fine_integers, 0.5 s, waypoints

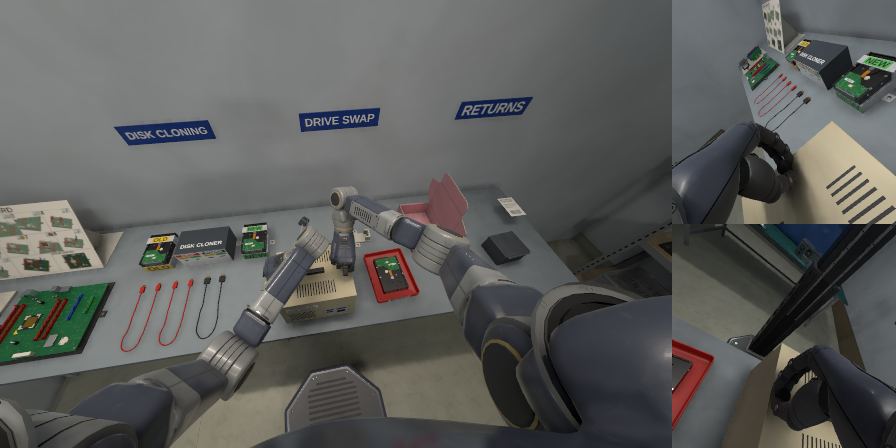R 452 -113 995, 0 0 -100, -98 17 0, 11, tips 16 34 124, 23 58 124, 6 63 124, -10 40 63, -21 40 56. L 455 105 995, 0 1 -100, -12 -99 -1, 11, tips 16 -38 123, 24 -62 125, 6 -67 125, -10 -41 63, -21 -39 57. Base. Head -10 52. Camera 111 -14 1679, 60 -11 -79, -17 -98 0
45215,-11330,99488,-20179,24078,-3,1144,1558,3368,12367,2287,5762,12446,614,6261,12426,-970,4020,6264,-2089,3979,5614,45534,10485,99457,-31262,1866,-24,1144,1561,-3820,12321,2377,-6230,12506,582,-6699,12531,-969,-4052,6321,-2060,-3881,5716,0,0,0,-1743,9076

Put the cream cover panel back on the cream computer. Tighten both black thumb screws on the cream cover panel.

45054,-11285,99444,-15717,27215,29,0,1621,4781,11917,2230,5405,12354,614,5561,12226,-962,4118,5701,-2116,4103,5218,45369,10613,99418,-30580,7159,-29,0,1699,-5072,11856,2202,-5434,12308,602,-5809,12238,-963,-4055,5841,-2054,-3960,5347,-5,4,2,-1733,9071
